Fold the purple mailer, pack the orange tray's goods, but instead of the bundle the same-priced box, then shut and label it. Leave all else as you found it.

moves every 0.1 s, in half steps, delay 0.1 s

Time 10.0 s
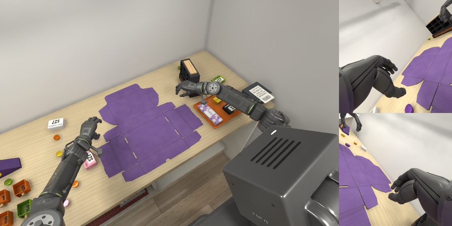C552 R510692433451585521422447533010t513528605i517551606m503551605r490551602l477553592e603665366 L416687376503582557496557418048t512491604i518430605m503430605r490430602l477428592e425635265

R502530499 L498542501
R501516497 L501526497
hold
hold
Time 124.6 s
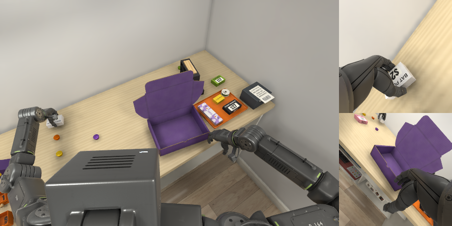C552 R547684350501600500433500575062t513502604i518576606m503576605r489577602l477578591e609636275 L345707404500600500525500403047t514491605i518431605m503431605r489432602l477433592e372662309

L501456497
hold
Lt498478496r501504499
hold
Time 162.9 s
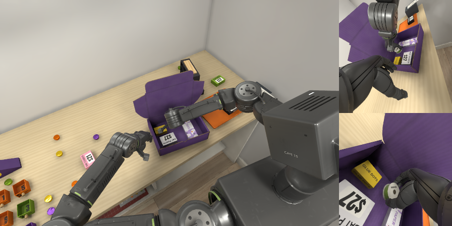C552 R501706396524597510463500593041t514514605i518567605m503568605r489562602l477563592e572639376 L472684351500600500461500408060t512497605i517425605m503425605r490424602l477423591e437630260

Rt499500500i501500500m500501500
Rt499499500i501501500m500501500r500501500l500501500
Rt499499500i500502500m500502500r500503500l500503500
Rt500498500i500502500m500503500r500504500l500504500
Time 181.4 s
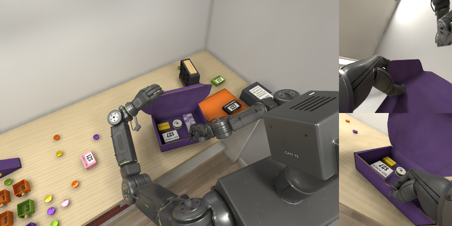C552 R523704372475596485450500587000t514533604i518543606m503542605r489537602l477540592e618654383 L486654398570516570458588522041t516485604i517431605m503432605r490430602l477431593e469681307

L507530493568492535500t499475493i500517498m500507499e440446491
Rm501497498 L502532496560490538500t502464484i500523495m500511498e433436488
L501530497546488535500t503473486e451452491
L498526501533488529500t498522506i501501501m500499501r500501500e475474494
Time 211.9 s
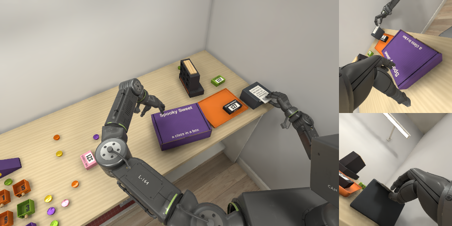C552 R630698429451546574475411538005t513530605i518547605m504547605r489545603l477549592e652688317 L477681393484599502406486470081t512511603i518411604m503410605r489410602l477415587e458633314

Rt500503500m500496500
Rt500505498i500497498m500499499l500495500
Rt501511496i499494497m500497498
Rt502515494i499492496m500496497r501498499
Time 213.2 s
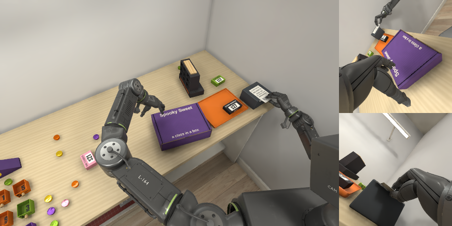C552 R630697429451545574475411538000t513534604i517544605m503544605r490543602l477540592e652688317 L477681393484599502406486470081t512511603i518411604m503410605r489410602l477415587e458633314

R519456471
R522442464
R526434462
R526426459e553488464
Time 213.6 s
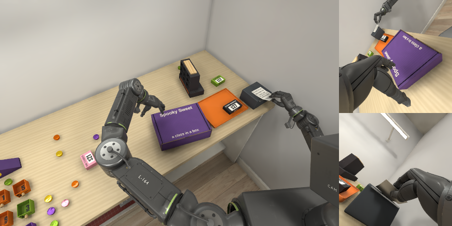C552 R632692426451546574475411538000t513535604i517544605m503543605r490542601l477540592e657688313 L477681393484599502406486470081t512511603i518411604m503410605r489410602l477415587e458633314

R525420458e557482463
R517412452499500498500e568472461
R500410448
R456428450499502498500
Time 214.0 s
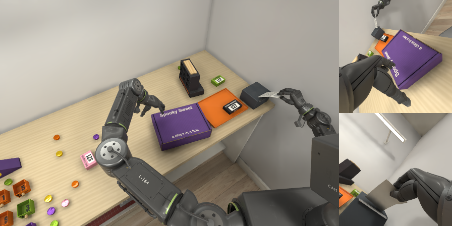C552 R636680420451546574474411539000t513535604i517544605m503543605r490541601l477540592e667686306 L477681393484599502406486470081t512511603i518411604m503410605r489410602l477415587e458633314

R410456455498504501500
R374482462498508501500
R355496466500508500500
R351502467501508502500
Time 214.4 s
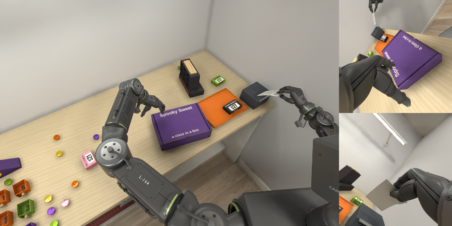C552 R626671413454548575475412540000t513535604i517544605m503543605r490541601l477540592e676680302 L477681393484599502406486470081t512511603i518411604m503410605r489410602l477415587e458633314

R351504467501508502500
R353506466500510500500
R354508468499510498500e455496567
R352508469499510498500e434514564
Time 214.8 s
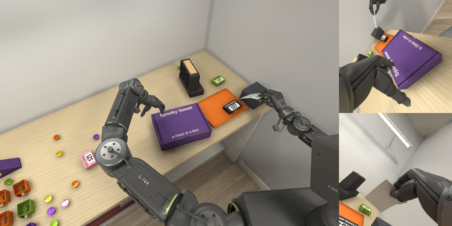C552 R603672409457547577478412541000t513535604i517544605m503543605r490541601l477540592e675676309 L477681393484599502406486470081t512511603i518411604m503410605r489410602l477415587e458633314

R352508469499508498500e414528559
R350506470499508498500e398538553 L501498497
R351506467499508498500e387540546
R349504468500508500500e377540541
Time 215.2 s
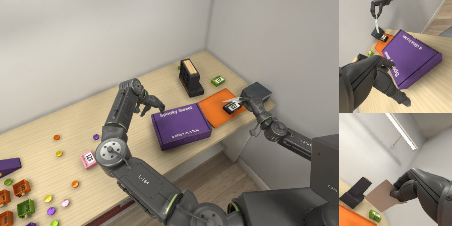C552 R579673405462548579479412543000t513535604i517544605m503543605r490541601l477540592e664679318 L477681393484599502406486470081t512511603i518411604m503410605r489410602l477415587e458633314

R352506469500510500500e367538533
R352504469500510500500e360532525
R352504469500510500500e355526519
R352504469498508501500e353516511
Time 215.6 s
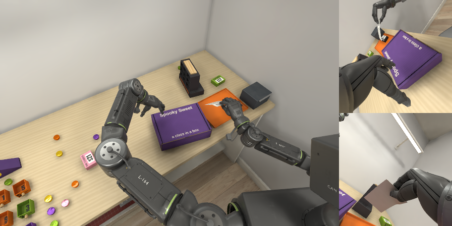C552 R556675400466548581481412544000t513535604i517544605m503543605r490541601l477540592e644686324 L477681393484599502406486470081t512511603i518411604m503410605r489410602l477415587e458633314

R352506469498508501500e350508503
R357506470498508501500e355496500
R367504471500508500500e370476512
R391502474500508500500e394464520
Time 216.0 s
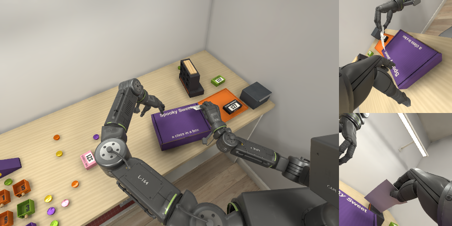C552 R532676396470548582484412545000t513535604i517544605m503543605r490541601l477540592e621688325 L477681393484599502406486470081t512511603i518411604m503410605r489410602l477415587e458633314

R417500482e422458523
R452500488e452470518
hold
hold
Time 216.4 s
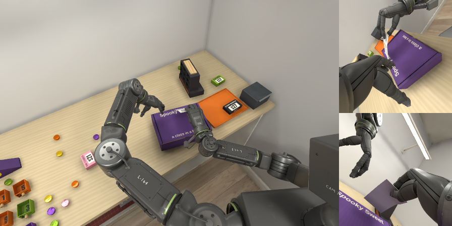C552 R517676393473548584486412546000t513535604i517544605m503543605r490541601l477540592e606683328 L477681393484599502406486470081t512511603i518411604m503410605r489410602l477415587e458633314

hold
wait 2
R502498499
R502504499t500511496
R504514502499502498500e498494504
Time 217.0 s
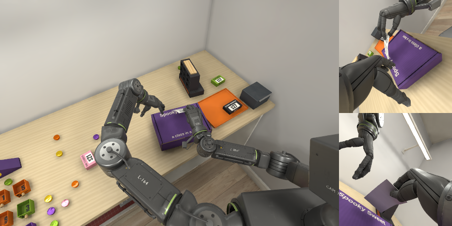C552 R516677393473548583485412546000t513535604i517544605m503543605r490541601l477540592e606682328 L477681393484599502406486470081t512511603i518411604m503410605r489410602l477415587e458633314

R504524502e497492507
R505532504500504500500e498490508
R508536497e502492506 L512500500
R509538485504502502500e506494506 L528502503
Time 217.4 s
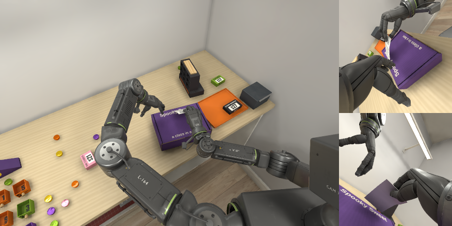C552 R516680393474549583485413547000t512535604i517544605m503543605r490541601l477540592e606681329 L477681393484599502406486470081t512511603i518411604m503410605r489410602l477415587e458633314

R513540475508500502500e509500504 L556506509500498500500
R512544471508500502500e507508496 L588512515500496500500
R512544474508500502500e504512491 L610520520500494500500
R509542477507500503500 L618528522
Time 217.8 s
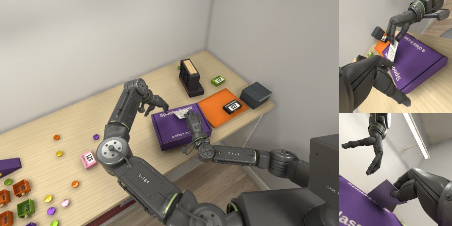C552 R517686391475546585487411544000t512535604i517544605m503543605r490541601l477540592e607681329 L483682395484599502406486469081t512511603i518411604m503410605r489410602l477415587e459633316

R508532483506500501500 L604536519502496499500
L577544513
L545548507
L520546502
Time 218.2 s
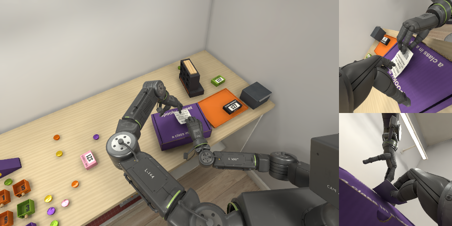C552 R518692388474543587487410541000t512535604i517544605m503543605r490541601l477540592e607683328 L500688398484599502407486467081t512511603i518411604m503410605r489410602l477415587e464635321

L509540499
L503536498500500500500
L503528498
hold
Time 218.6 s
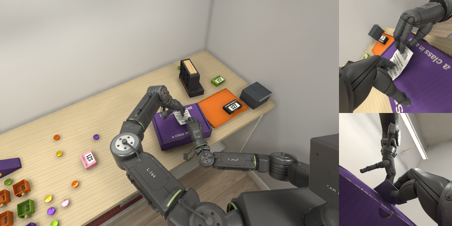C552 R518692388474543587487410541000t512535604i517544605m503543605r490541601l477540592e607683327 L502695399485599502407486467081t512511603i518411604m503410605r489410602l477415587e466639322

Rt500506498i500496499m501498499
Rt500501500i500501500m500499500 L501514497m501499501
Rt500499500m500501500r500501500l500501500
Rt500498500i500502500m499502500r500502500l500502500
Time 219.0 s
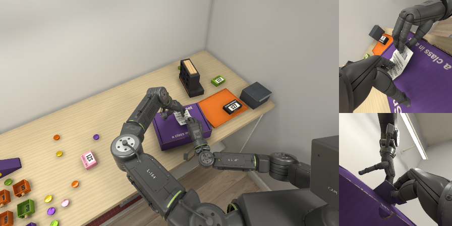C552 R518692388474543587487410541000t512534604i517544605m503544605r490541601l477540592e607683327 L502696399486599503406488467081t512511603i518411604m503411604r489410602l477415587e466640322

Rt500498500i500502500m500503500r500503500l500503500 Lm501499502
Rt500497500i500503500m500503500r500504500l500504500
Rt500491500i500509500m500509500r500509500l500512500
Rt500489500r500509501l500514500 Lm501498502
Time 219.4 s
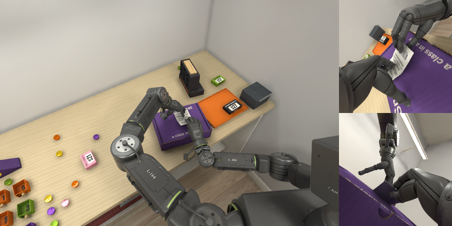C552 R518692388474543587487410541002t513531604i517546605m503547605r490544601l477543592e607683327 L502696399487599503406489467081t513511603i518411604m503411605r489410602l477414587e466640322

Rt500489499m500507500r500509501
Ri501503500
Rt500496499m501501500r499503500 Lm500497501
Lm500497501
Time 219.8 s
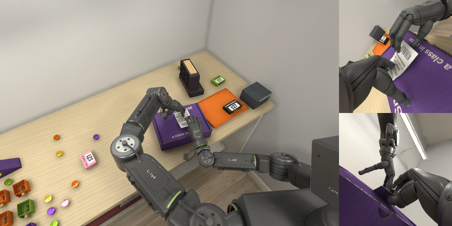C552 R518692388474543587487410541023t513519604i517554605m503555605r490555602l477557592e607683327 L502695399487599504406489466081t513511603i518411604m504411606r489410602l477414587e466640322

Rt500500501
Rt500502500
Rt500503500
Rt500503500 Lm500496500
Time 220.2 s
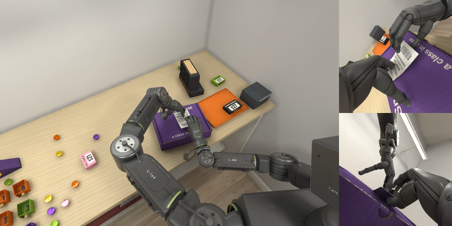C552 R518692388474543587487410541024t513518604i518555605m504555605r489556602l477557592e607683327 L502695399487599504406489466081t513511603i518411604m503411606r489410602l477414587e466640322

R504500495t500503500
R506500487t500503501
R509498477
R511496469t500503500
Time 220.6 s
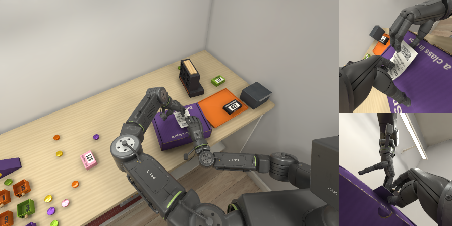C552 R519692387474543587487410541022t513521604i518555605m504555605r489556602l477557592e607683327 L502695399487599504406489467081t513511603i518411604m503411605r489410602l477414587e466640322

R512494464
R512494459
R513496461
R511498462t500501499 Lm495503502
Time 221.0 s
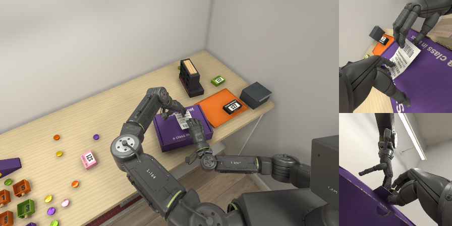C552 R520692383474542587487409541020t512522605i518555605m504555605r489556602l477557592e610685326 L503696399487599503406489467081t513511603i518411604m507406604r489410602l477414587e466640322

R510500475 Lm496504502
Lm496506502
hold
Lm495507503
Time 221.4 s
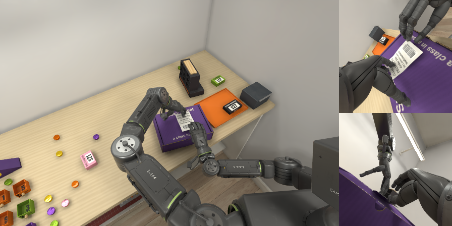C552 R522691378474543587487410541019t513523604i518555605m504555605r489556602l477557592e612687325 L503696398487599503406489467081t513511603i518411604m506406604r489410602l477414587e466640322

Lm495508503
Lm495509503
Lm494509503
Lm494510503
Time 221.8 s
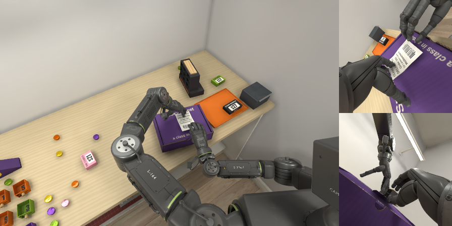C552 R522692378474543587487410541019t513523604i518555605m504555605r489556602l477557592e612687325 L503695398487599503406489467081t513511603i518411604m505406604r489410602l477414587e466640322

R501500502 Lm494511503
R502502503 Lm495511502
Lm495512502
hold
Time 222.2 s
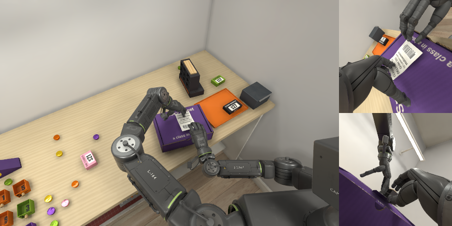C552 R522692378474543587487410541019t513523604i518555605m504555605r489556602l477557592e612687325 L503695398487599503406489468081t513511603i518411604m503407605r489410602l477413586e466640322

Lm497512502
hold
hold
R502498499e500506493 L494510499m498511503
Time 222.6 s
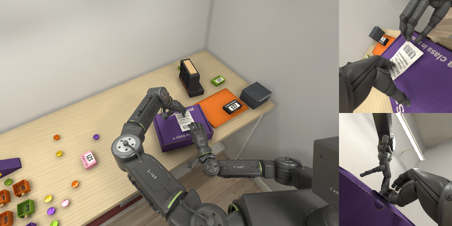C552 R522692378474543587487410541019t513523604i518555605m504555605r489556602l477557592e612687325 L503695399487599503406489468081t513511603i518411604m502410605r489410602l477413586e466640322

R511494491e511516484 L496500500m499511503
R524486478497500499500t500496500i500504500m500504500r500504500l500504500e525528472 L498488497497500507500
R546476464493500500500t500491500i500510500m500509500r500509500l500510500e546540457 L503482482497502507500
R567464457490502499500t500486500i500514500m500514500r500512500l500514500e562548444 L513478461
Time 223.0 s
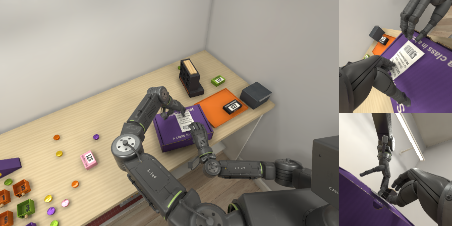C552 R523691377474543586487410541021t513522604i518556605m504556605r489557602l477558592e613689323 L503695399487599503406488467081t513511603i518411604m501413606r489410602l477413586e466640322

R595460478492502498500t500483500i500517500m500517500r500514501l500516499e582540450 L521478439499502503500m501499500
R617458509494502499500r500513500 L525486427m501492498
R631464542494502499500 L520502435m502491498e471490469
R636466561494500499500t500497500l500501499 L515514453e481496477
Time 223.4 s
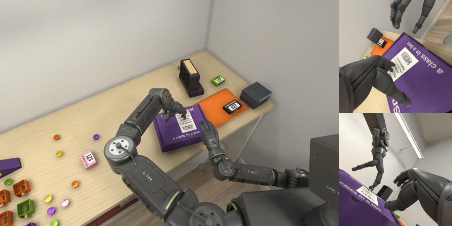C552 R535686373475548584486412546056t512505604i518574605m504574605r489573603l477577591e625695316 L505692392484599503406486468081t513511603i518411604m501417607r489410602l477413586e461638318

R631470564494500499500 L509524473
R621470560494500499500 L506526487
R597476547 L503520493
R572480535497502499500 L501508494
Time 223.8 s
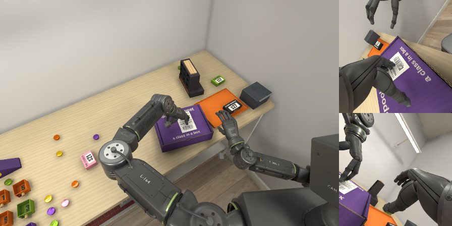C552 R556681383475551582486414549061t512502604i518576605m504576605r489577602l478575592e643691317 L507695386485599502406486469081t513511603i518411604m503411605r489410602l477413586e459637314

R543488520 L501496494m501499500
L503484493m502498500
L508478476
L514478458
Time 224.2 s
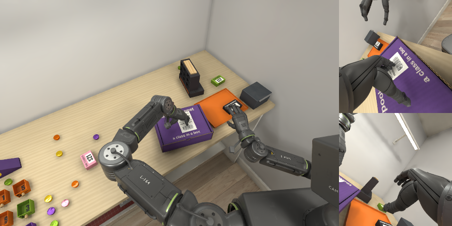C552 R565679387476553582486415551061t512502604i518576605m504576605r489577602l478575592e651688317 L507695386485599502406487468081t513511603i518411604m503410605r489410602l477413586e458638314

R502498496500500500500 L515490450
L513506456m500501500
L508518471
L505526485
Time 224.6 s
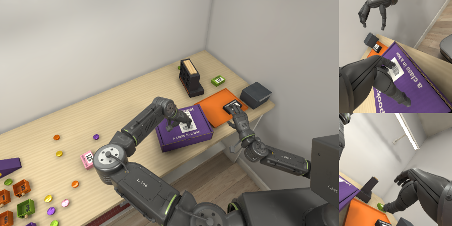C552 R565679387476553582486415551061t512502604i518576605m504576605r489577602l478575592e651688317 L508693379484599503406486469081t513511603i518411604m504410605r489410602l477413586e456636310

L503520493
L502510496
L502490496
L499474498m500499501
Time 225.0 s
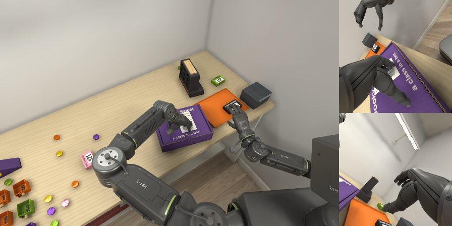C552 R565679387476553581485415551061t512502604i518576605m504576605r489577602l478575592e651688317 L509696378485599503406487468081t513511603i518411604m503411605r489410602l477413586e455637309

L490452495
L473436487
L442436468
L410442455e461474432
